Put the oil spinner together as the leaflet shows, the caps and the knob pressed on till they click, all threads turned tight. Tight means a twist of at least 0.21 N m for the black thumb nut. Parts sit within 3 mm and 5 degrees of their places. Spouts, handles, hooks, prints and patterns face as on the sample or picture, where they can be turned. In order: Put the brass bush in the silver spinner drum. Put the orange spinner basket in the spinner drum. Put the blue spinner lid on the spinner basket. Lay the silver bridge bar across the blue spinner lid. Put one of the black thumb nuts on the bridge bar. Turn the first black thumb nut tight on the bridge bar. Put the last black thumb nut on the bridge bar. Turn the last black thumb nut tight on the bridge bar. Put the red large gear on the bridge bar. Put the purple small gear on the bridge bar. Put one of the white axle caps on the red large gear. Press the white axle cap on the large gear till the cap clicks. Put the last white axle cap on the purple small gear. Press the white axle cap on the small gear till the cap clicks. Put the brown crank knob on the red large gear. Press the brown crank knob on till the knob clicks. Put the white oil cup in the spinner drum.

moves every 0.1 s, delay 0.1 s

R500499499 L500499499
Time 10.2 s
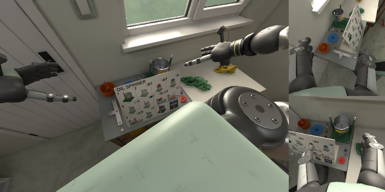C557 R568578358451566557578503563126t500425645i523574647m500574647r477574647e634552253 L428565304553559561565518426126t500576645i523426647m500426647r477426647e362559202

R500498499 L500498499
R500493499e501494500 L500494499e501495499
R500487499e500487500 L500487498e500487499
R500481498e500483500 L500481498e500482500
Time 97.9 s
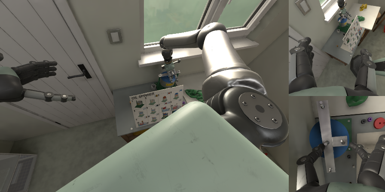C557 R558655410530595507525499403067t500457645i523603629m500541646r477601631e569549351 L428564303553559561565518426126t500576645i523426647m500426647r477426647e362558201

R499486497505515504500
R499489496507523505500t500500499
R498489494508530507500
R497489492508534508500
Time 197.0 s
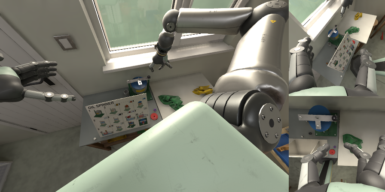C557 R522615381490597522591500541037t500472645i523602629m500526646r477603629e595532337 L428564303553559561565518426126t500576645i523426647m500426647r477426647e362559202

hold
hold
hold
hold
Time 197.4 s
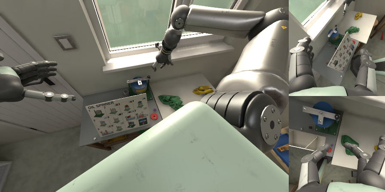C557 R524612380486596522584500554037t500472645i523602629m500526646r477602629e601534334 L428564304553559561565518426126t500576645i523426647m500426647r477426647e362559202

B500500499
B500500493
B500500484
B500500473
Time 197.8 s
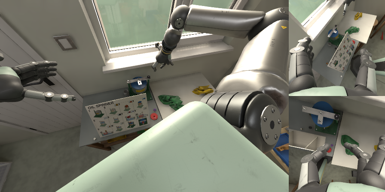C557 R525612379486597522584500553037t500472645i523602629m500526646r477602629e601534334 L428564303553559561565518426126t500576645i523426647m500426647r477426647e362559202

B500499463
B500499454
B499500446
B499500438
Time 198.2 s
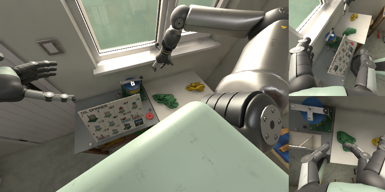C557 R525612379486597522585500553037t500472645i523602629m500526646r477602629e601534334 L428564303553559561565518426126t500576645i523426647m500426647r477426647e363559202

B500499431
B500499428
B499499423
B499500421
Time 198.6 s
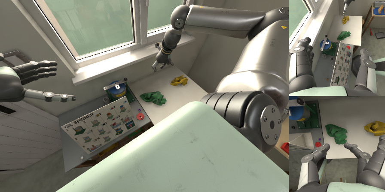C557 R525612379486597522585500553037t500472645i523602629m500526646r477602629e601534334 L428564303553559561565518426126t500576645i523426647m500426647r477426647e362559202

B500500420
B500499421
B499499421
B499499423
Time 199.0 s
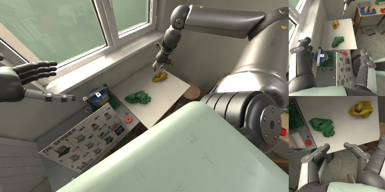C557 R525612379486597522585500553037t500472645i523602629m500526646r477602629e604534331 L428564303553559561565518426126t500576645i523426647m500426647r477426647e362559206

B500500429
B500499434
B500499442
R499498498500500500500 B500499449
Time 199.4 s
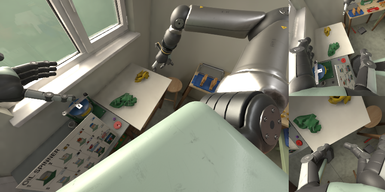C557 R524612379486597522585500553037t500472645i523602629m500526646r477602629e600534334 L428564303553559561565518426126t500576645i523426647m500426647r477426647e362559202

B500500458
R500499499 B499500467
B499500477
B500500487
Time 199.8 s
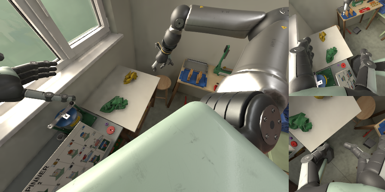C557 R524612379486597522585500553037t500472645i523602629m500526646r477602629e601534333 L428564303553559561565518426126t500576645i523426647m500426647r477426647e362559202

hold
hold
hold
hold
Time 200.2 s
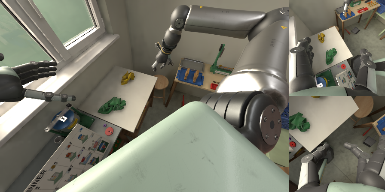C557 R525612380486597522585500553037t500472645i523602629m500526646r477602629e601534334 L428564304553559561565518426126t500576645i523426647m500426647r477426647e362559202

hold
hold
Li500496498r500496498
Li500487494r500487494
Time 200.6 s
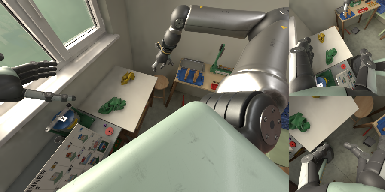C557 R525612380486597522585500553037t500472645i523602629m500526646r477602629e601534334 L428564303553559561565518426126t500576645i523426647m500426647r477426647e362559202

Li500481490r500481490
Li500477485r500477485
Li500482487r500482487
Li500489492r500489492
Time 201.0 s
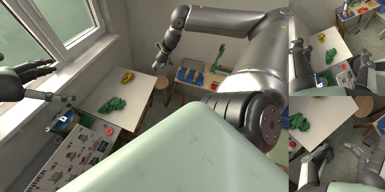C557 R525612380486597522585500553037t500472645i523602629m500526646r477602629e601534334 L428564303553559561565518426126t500576645i523408637m500426647r477408637e362559202

hold
hold
L494509495500503504500t500499500m500502500
L487520490500507508500t500495500m500505500
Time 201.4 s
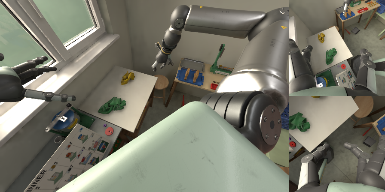C557 R525612380486597522585500553037t500472645i523602629m500526646r477602629e601534334 L428564303553559561565518426126t500576645i523398630m500426647r477398630e362559202

L480530485500510511500t500492500m500508500
L475537482499513514500t500490500m500510500
L472543480499515516500t500490500m500510500e501497485
L471546479499517516500t500491500m500510500e500492486
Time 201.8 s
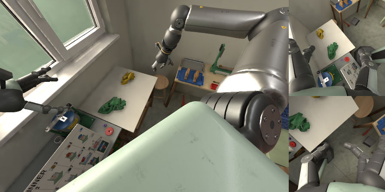C557 R525612380486597522585500553037t500472645i523602629m500526646r477602629e601534334 L420576298551568553550527418115t500568645i523399630m500435647r477399630e363559196

L470546479499518516500t500493500m500511500e500491489
L470547479499519516500t500494500m500511500e499491494
L470547479498520515500t500494499m500511500e500492498
L469546479498520514500t500493499m500511500e498492502
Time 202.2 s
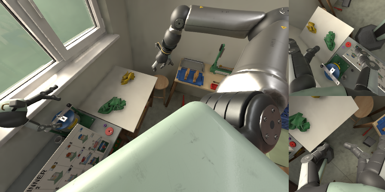C557 R525612380486597522585500553037t500472645i523602629m500526646r477602629e601534334 L407597289546580539519534408093t500559646i523399630m500448647r477399630e363556190

L469545480498520514500t500492499m500511500e499493504
L468545480497520513500t500492500m500512500e498491508
L466545480496521512500t500491500m500512500e497489513
L465543480496522511500t500491500m500512500e497489516
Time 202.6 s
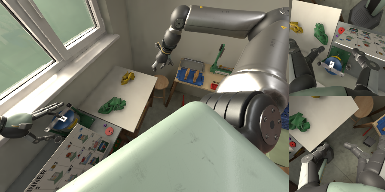C557 R525612380486597522585500553037t500472645i523602629m500526646r477602629e601534334 L393617280539589522484531406073t500551645i523399630m500460647r477399630e363552191

L464543480496522510500t500491500m500505500e498491518
L463542480496522509500t500491500m500504500e499491521
L462541480495523508500t500491500e500498526
L462541481494523508500t500489500e498505529
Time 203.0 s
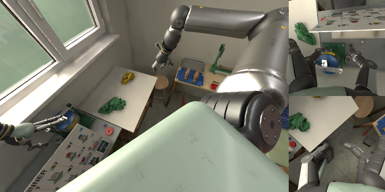C557 R525612380486597522585500553037t500472645i523602629m500526646r477602629e601534334 L377636272531595505451521415054t500542645i523399630m500470647r477399630e362548197

L465545482494523507500t500497499m500507498e500508532
L469548485494523505500t500485497i500501501m500525492r500501501
L478553489493523505500t500498500i500499499m500499500r500499499
L488556494493522504500t500497501m500493502
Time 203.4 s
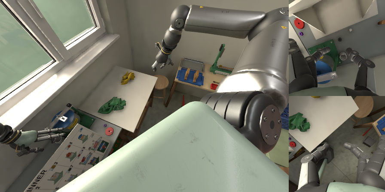C557 R525612380486597522585500553037t500472645i523602629m500526646r477602629e601534334 L359659264520597485421507439028t500530644i523399631m500484643r477399631e363554215

L500555500494518503500i500498498r500498498
L508553504496513502500
L511549505498507501500t500499500
L510547503i500497497
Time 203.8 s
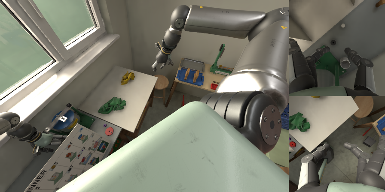C557 R525612379486597522585500553037t500472645i523602629m500526646r477602629e601534333 L358679263513596474409501458039t500530645i523399631m500473647r477399631e367563228

L506537501r500497497
L503527500
L501514500
hold
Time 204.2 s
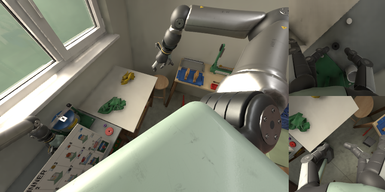C557 R525612379486597522585500553037t500472645i523602629m500526646r477602629e601534333 L361696265512595473408500460040t500530645i523399631m500472647r477399631e373575235

hold
hold
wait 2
L501499498
hold
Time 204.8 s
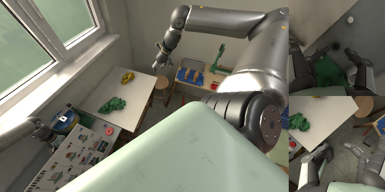C557 R525612379486597522585500553037t500472645i523602629m500526646r477602629e601534334 L361697265512596473408500460040t500530645i523399631m500472647r477399631e373576235

hold
L500499499
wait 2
L501501499
L502504499
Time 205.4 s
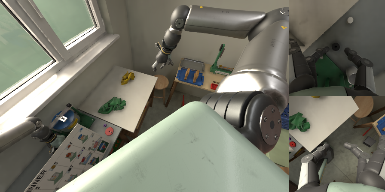C557 R525612379486597522585500553037t500472645i523602629m500526646r477602629e601534334 L361697265512596473408500460040t500530645i523399631m500472647r477399631e373576235

L502505499
L501504499
L501504499
L501505499
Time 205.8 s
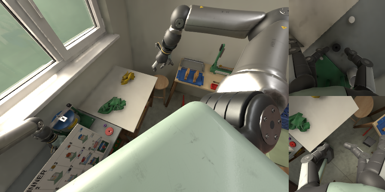C557 R525612379486597522585500553037t500472645i523602629m500526646r477602629e601534334 L361700265512596473408500460040t500530645i523399631m500472647r477399631e374578236

L500505499
L500504498
L500504498
L500505499
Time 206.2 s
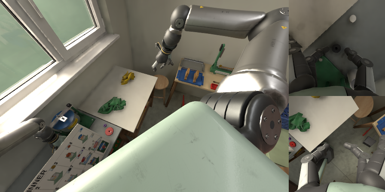C557 R525612379486597522585500553037t500472645i523602629m500526646r477602629e601534334 L361702264512596473408500460040t500530645i523399631m500472647r477399631e375579237

L501505499
L501504499
L500504499
L500504499
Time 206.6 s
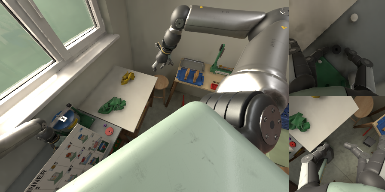C557 R525612379486597522585500553037t500472645i523602629m500526646r477602629e601534334 L361704265512596473408500460040t500530645i523399631m500472647r477399631e376581237

L500504499
L501499499
hold
hold
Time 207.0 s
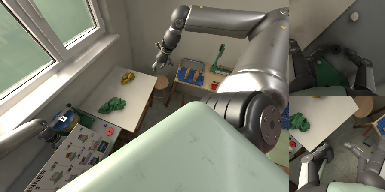C557 R525612379486597522585500553037t500472645i523602629m500526646r477602629e601534334 L361705265512596473408500460039t500529645i523399631m500472647r477399631e376582238

hold
hold
hold
L501499498t500498500i500498498m500502500r500498498
Lt500495500m500506500
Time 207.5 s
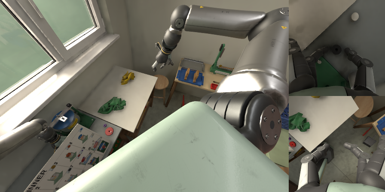C557 R525612379486597522585500553037t500472645i523602629m500526646r477602629e601534334 L361705264512596473408500460039t500529645i523399631m500472647r477399631e376582238

hold
Lt500495500m500505500
Lt500495500m500505500
Lt500495500m500505500
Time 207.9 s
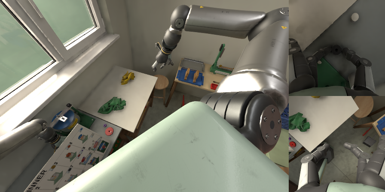C557 R525612379486597522585500553037t500472645i523602629m500526646r477602629e601534334 L361705264512596473408500460027t500524645i523400631m500478647r477400632e376582238

Lt500499500m500501500
Lt500496499i500498499m500507498r500498498
Lt500492497i500501501m500513495r500501501
Lt500489496i500505504m500517493r500505504
Li500506505m500515494r500507505
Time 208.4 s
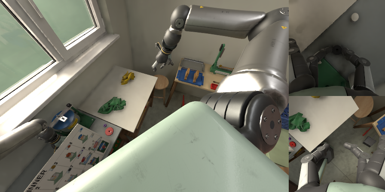C557 R525612379486597522585500553037t500472645i523602629m500526646r477602629e601534334 L361705264512596473408500460022t500522645i523399631m500482646r477401632e376582238

Li500506505r500507505
Li500506505r500507505
Lt500490497i500506504r500507504
Li500505503r500507504
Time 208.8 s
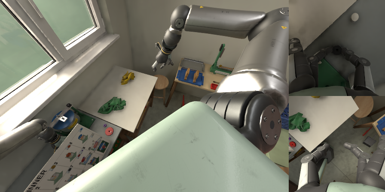C557 R525612379486597522585500553037t500472645i523602629m500526646r477602629e601534334 L361705264512596473408500460020t500521644i523406637m500482646r477409638e376582238

Li500504502r500505503
Li500505503r500506503
L501497499i500506503
L500489499501503500500i500506503
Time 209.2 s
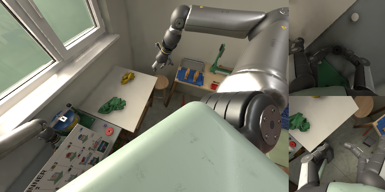C557 R525612379486597522585500553037t500472645i523602629m500526646r477602629e601534334 L361705264512596473408500460020t500521644i523413641m500482646r477417643e376582238

L499478500502507500500r500504501
L498467502503514500500i500505502r500503501
L496459505504521500500
L493452508505528500500
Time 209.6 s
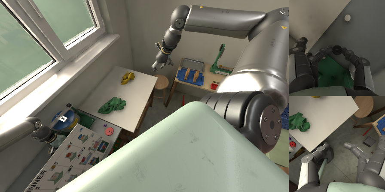C557 R525612379486597522585500553037t500472645i523602629m500526646r477602629e601534334 L360692266507597476402501480020t500521644i523420644m500482646r477422645e370570232

L491447510505532500500
L490444512504533500500e492458494
L490444512503534500500
L490444513502535501500
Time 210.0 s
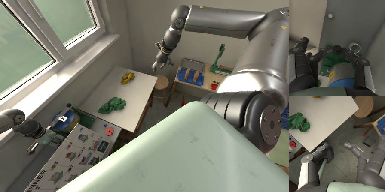C557 R525612379486597522585500553037t500472645i523602629m500526646r477602629e601534334 L357671271497598481403501523020t500521644i523421644m500482646r477422645e366557228

L491445512501534502500
L492444513500534503500
L495446513499534503500
L499458516498534503500
